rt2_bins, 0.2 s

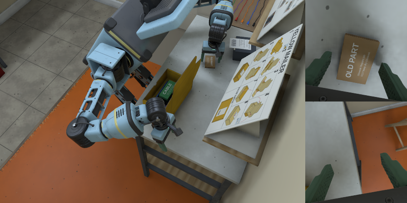R 456 -408 955, 26 0 -97, 2 -100 0, 80. L 414 174 845, -1 0 -100, -93 -37 1, 81. Base. Camera 652 -809 1951, -30 45 -84, 87 49 -4

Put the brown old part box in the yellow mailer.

0 128 128 128 128 128 128 69 128 127 121 128 128 127 77 128 128 128
